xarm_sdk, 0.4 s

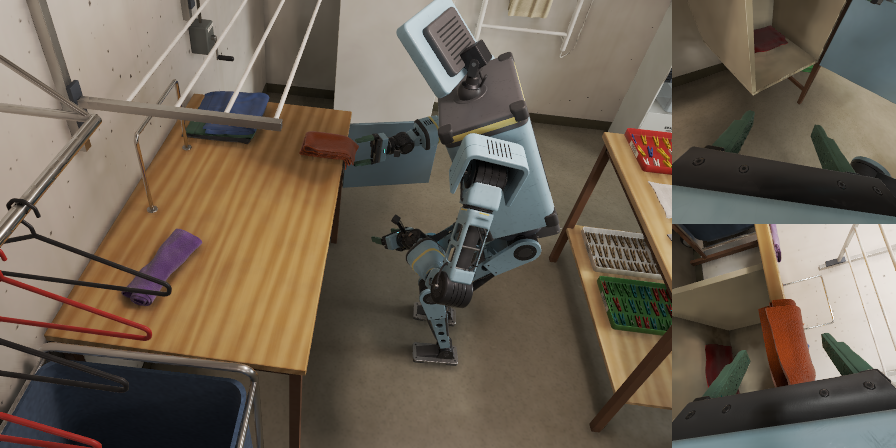R 446 -264 766, 87 50 0, 0 -1 100, 100. L 306 30 615, 53 -63 -56, -77 -64 -1, 80. Base. Camera 400 1460 1994, 5 -73 -69, -99 -12 6
right.set_servo_cartesian([446.0, -264.2, 766.3, 89.9, -0.6, 120.0])
right.set_gripper_position(775)
left.set_servo_cartesian([305.8, 29.5, 615.5, -179.2, -55.9, -51.1])
left.set_gripper_position(616)
base.move(0.0, 0.0, 0.0)

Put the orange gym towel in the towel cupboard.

right.set_servo_cartesian([494.6, -257.5, 766.4, 90.3, -0.5, 114.9])
left.set_servo_cartesian([306.0, 29.5, 615.4, -179.2, -55.9, -51.0])
